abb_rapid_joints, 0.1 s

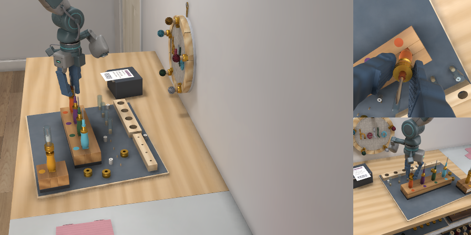R joints -41 40 103 0 36 75, 446 362 132, 0 0 -100, 57 82 0, 24. Torso joints 249. Base. Camera 625 -1000 822, 11 86 -51, 99 -10 4
MoveAbsJ [-41.0,40.2,103.2,0.3,36.4,75.4], vmax, fine, tool0;
g_MoveTo 23.7;
Set_torso [248.8];
Set_base [0.0,0.0,0.0];

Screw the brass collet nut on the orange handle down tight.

MoveAbsJ [-40.5,40.3,103.0,-0.1,36.5,103.2], vmax, fine, tool0;
g_MoveTo 0.0;
Set_base [0.0,0.1,0.0];
